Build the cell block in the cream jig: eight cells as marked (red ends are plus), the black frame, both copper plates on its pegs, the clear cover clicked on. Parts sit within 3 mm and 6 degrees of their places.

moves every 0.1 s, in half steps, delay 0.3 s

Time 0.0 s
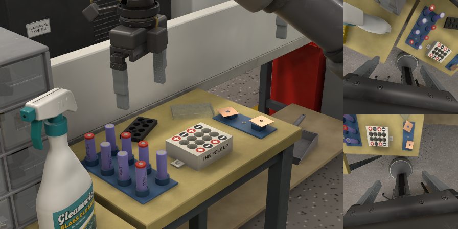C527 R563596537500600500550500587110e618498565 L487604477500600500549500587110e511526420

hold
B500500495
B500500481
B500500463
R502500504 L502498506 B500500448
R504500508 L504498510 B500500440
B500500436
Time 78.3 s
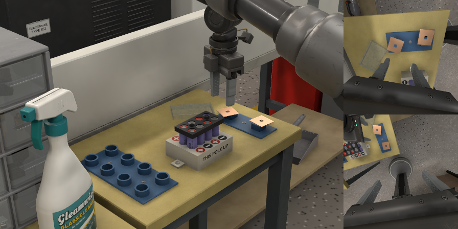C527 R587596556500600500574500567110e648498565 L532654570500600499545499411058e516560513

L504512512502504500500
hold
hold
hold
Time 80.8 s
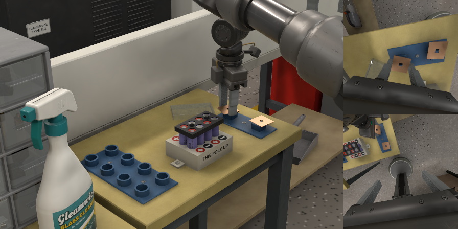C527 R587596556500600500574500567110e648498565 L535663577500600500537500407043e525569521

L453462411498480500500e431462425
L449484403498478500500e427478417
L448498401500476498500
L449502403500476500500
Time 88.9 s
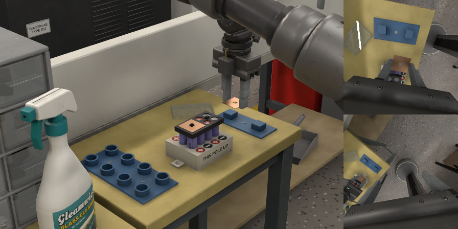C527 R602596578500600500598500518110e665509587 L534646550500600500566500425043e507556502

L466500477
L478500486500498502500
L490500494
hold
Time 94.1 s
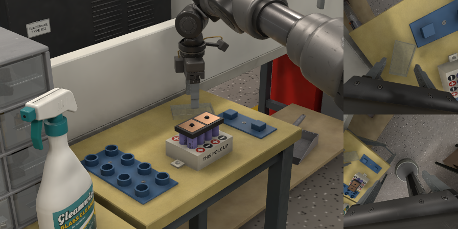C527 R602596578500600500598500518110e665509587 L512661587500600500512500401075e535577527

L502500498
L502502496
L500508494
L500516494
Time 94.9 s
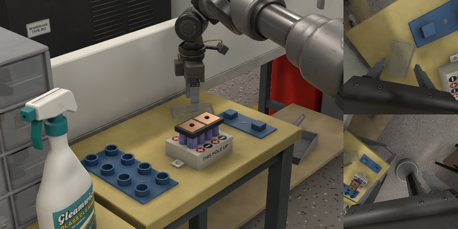C527 R602596578500600500598500518110e665509587 L513664586500600500512500401075e533578526

L500510500
hold
hold
L500500500500500500460
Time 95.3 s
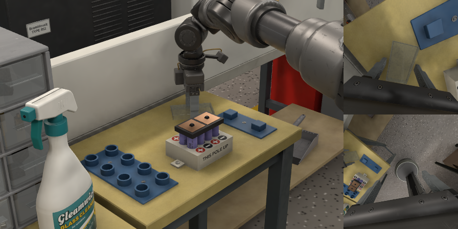C527 R602596578500600500598500518110e665509587 L512670586500600500512500401075e534583527

L500500500500500500460
L500500500500500500460
L500500500500500500460
L500500498500500500490
L500500498500500500490
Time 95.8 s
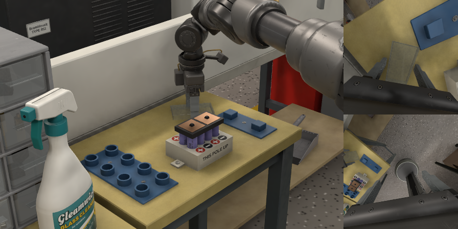C527 R602596578500600500598500518110e665509587 L512670586500600500512500401067e534583527

L500498500500500500490
L500486500
L500470498
L502444490500496500500
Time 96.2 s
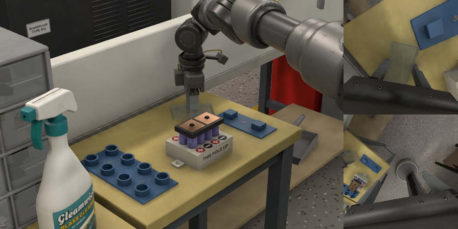C527 R602596578500600500598500518110e665509587 L512670586500600500512500401060e534583527

L504424476500490500500
L503414452500482500500
L507418430500476498500
L509436408500468498500e409428415
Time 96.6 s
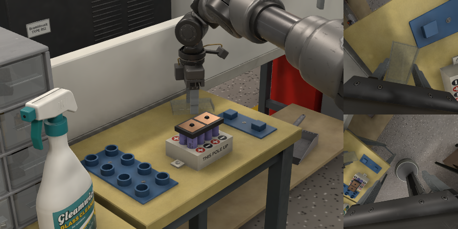C527 R602596578500600500598500518110e665509587 L513664585500600500513500401060e532578526

L510460394498462500500
L512482388498460500500e421462407
L512496388498460498500e431476411
L512500396498460498500e441492421
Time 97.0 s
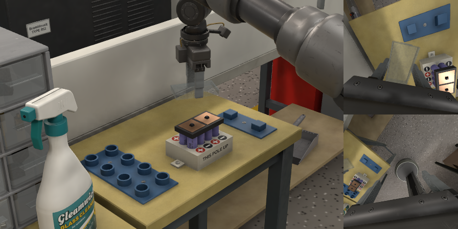C527 R602596578500600500598500518110e665509587 L514648572500600501529501404060e515561512

L511502410498460498500e453500433
L507502430498466498500e467498448
L505504446498474498500e479492462
L505502466498484500500e492486478
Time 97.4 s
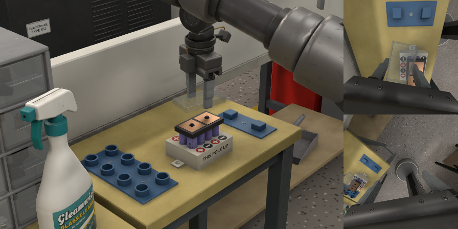C527 R602596578500600500598500518110e665509587 L516645550499600500555501416060e500556494

L504500484500492500500e500486490
L502500494e502492496
hold
hold
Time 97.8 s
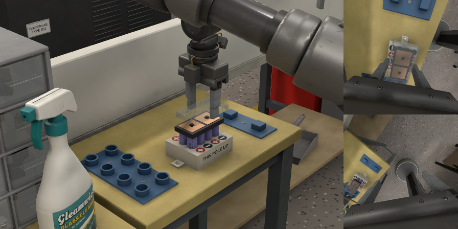C527 R602596577500600500598500518110e665509587 L517645538500600500570500428060e495554485

hold
hold
L498500498
L496502494
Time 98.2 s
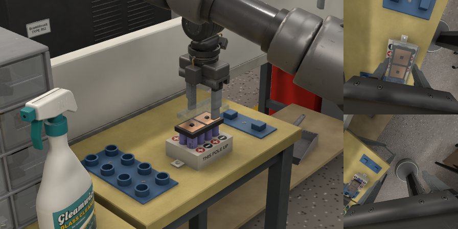C527 R602596578500600500598500518110e665509587 L517645537500600500571500429060e496553485

L492502492
L492504490
L492506492
L494510494
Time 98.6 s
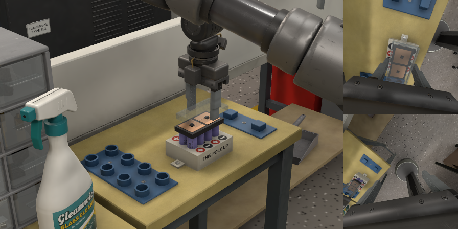C527 R602596578500600500598500518110e665509587 L517646537500600500571500429060e495553484

L496512496
L498514498
L500514500
L500512500
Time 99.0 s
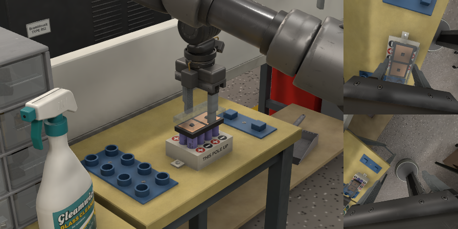C527 R602596578500600500598500518110e665509587 L515647535500600500571500429060e494554483

L500510500
L500508500
hold
hold
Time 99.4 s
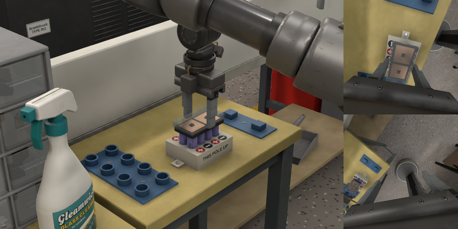C527 R602596578500600500598500518110e665509587 L515650535500600500571500429060e494556483

L500506500
L500512500
L500518498
L500524498
L500528498
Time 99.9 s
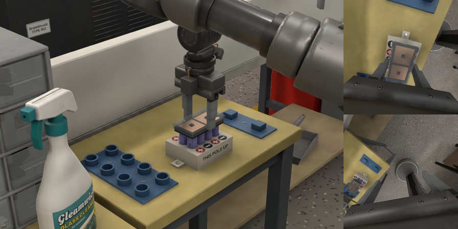C527 R603596578500600500598500518110e665509587 L515651535500600500571500429060e493557483

L498530498
hold
hold
L498526498
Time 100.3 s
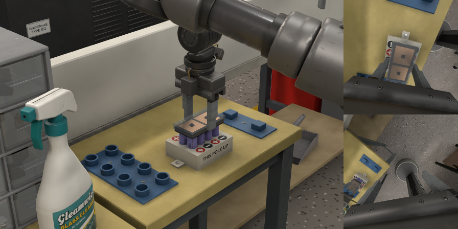C527 R603596577500600500598500518110e665509587 L515651535500600500571500429060e493557484

L498520498
L498510498
L498504498498500500513
L498502498
hold
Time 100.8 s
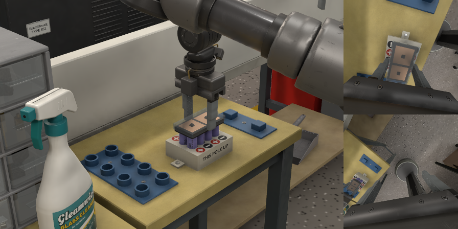C527 R603596577500600500598500518110e665509587 L515651535500600500571500429060e493557483

L500502498
L502498500
L502486500
L500470500
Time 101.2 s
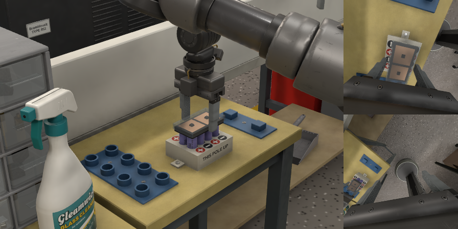C527 R602596578500600500598500518110e665509587 L515651535500600499571499429073e493557484

L496444492e504458478
L492422478e503444462
L483414456e497442440
L475418436e497438422
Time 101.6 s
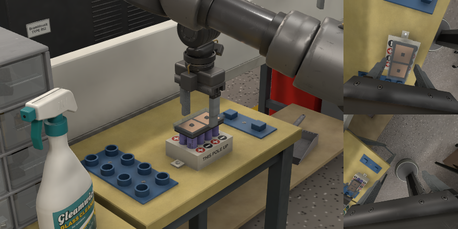C527 R602596578500600500598500518110e665509587 L515647535500600499571499429073e494555483

L469436418e495442406
L465456411e490462400
L467476417e487486410
L473492432e485500426
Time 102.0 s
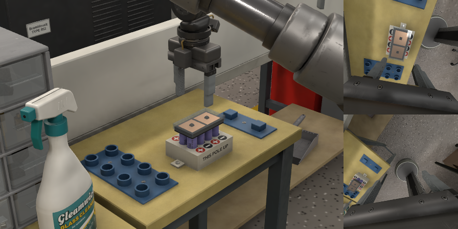C527 R603596578500600500598500518110e665509587 L511630525500600500571500429073e494543471

L479500450e489504446
L485500466500500500500e495502464
L494500482e498502480
L498500494
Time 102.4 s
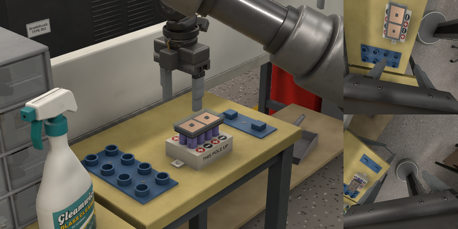C527 R602596577500600500598500518110e665509587 L504625509500600500571500429073e491539453

hold
L500500500
hold
hold
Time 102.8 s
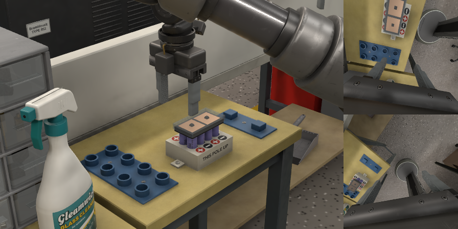C527 R602596578500600500598500518110e665509587 L503625505500600500571500429073e490539447

hold
hold
hold
hold
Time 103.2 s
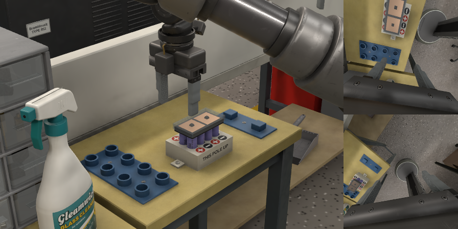C527 R602596578500600500598500518110e665509587 L503625505500600500571500429073e490539447

hold
hold
hold
hold
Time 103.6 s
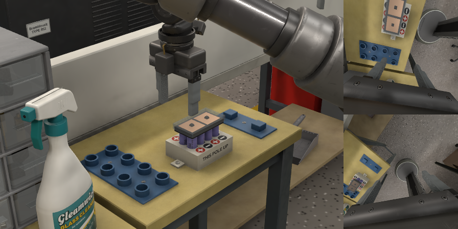C527 R602596578500600500598500518110e665509587 L503625505500600500571500429073e490539447

done
